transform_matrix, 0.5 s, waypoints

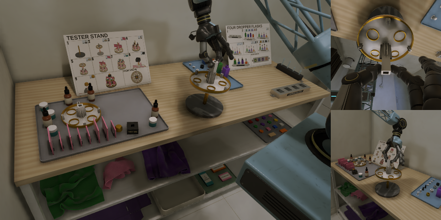R 650 -204 256, -52 -7 -85, 9 -100 3, 17, tips 0 -21 175, 30 95 176, 0 19 177, -30 95 176. Camera 40 601 684, 60 -53 -60, -60 -79 10
matrix: 0.849 0.091 -0.520 0.650 0.061 -0.995 -0.074 -0.204 -0.524 0.031 -0.851 0.256; gripper: 0.017; thumb: 0.000 -0.021 0.175; index: 0.030 0.095 0.176; middle: 0.000 0.019 0.177; ring: -0.030 0.095 0.176

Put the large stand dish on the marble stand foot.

matrix: 0.852 0.091 -0.515 0.650 0.058 -0.995 -0.079 -0.204 -0.520 0.038 -0.853 0.171; gripper: 0.002; thumb: 0.000 0.006 0.161; middle: 0.000 -0.023 0.152
